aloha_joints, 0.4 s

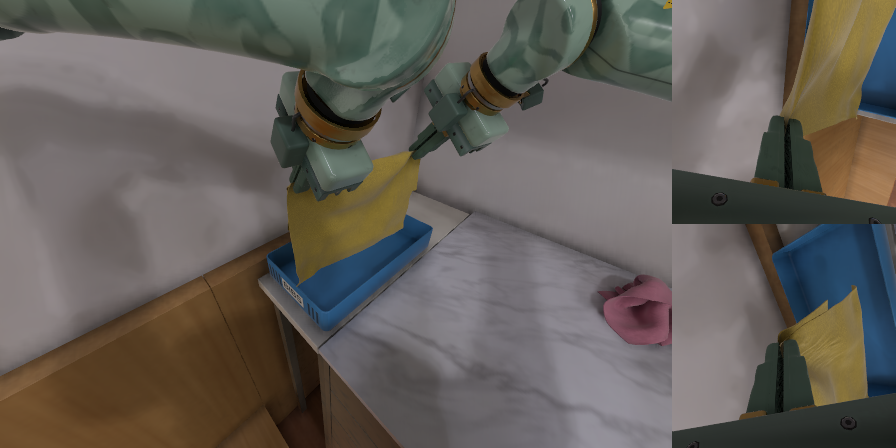R joints 132 38 -91 92 -107 78 -88, 653 -124 272, 53 36 -77, -64 -43 -64, 3. L joints 149 10 -101 100 139 -125 70, 528 60 272, 53 36 -76, -63 -43 -64, 3. Torso joints 172. Base. Head 2 36. Camera 233 3 418, 81 3 -59, 4 -100 0
[2.603, 0.176, -1.760, 1.748, 2.429, -2.189, 1.230, 0.02, 2.295, 0.671, -1.586, 1.610, -1.874, 1.369, -1.544, 0.02, 0.172, 0.000, 0.000, 0.000, 0.036, 0.629]

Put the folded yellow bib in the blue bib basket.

[2.609, -0.033, -1.857, 1.505, 2.520, -2.187, 1.318, 0.04, 2.202, 0.632, -1.554, 1.359, -1.717, 1.340, -1.956, 0.04, 0.172, 0.000, 0.000, 0.000, 0.036, 0.630]
